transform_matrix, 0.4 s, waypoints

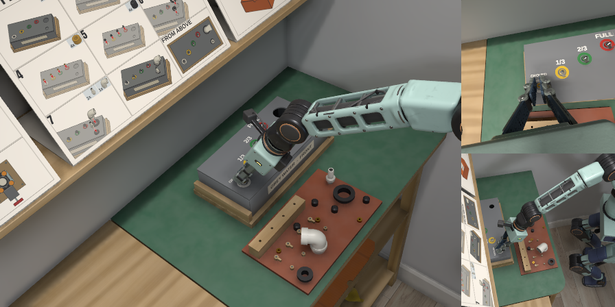R 613 337 920, 48 25 -84, 47 -88 1, 10. Base. Camera -160 704 1871, 64 -28 -71, -49 -87 -10
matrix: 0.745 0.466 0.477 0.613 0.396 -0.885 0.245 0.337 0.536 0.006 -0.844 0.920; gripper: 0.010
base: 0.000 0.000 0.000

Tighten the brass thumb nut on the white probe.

matrix: 0.789 0.358 0.499 0.612 0.305 -0.934 0.187 0.337 0.533 0.005 -0.846 0.920; gripper: 0.020
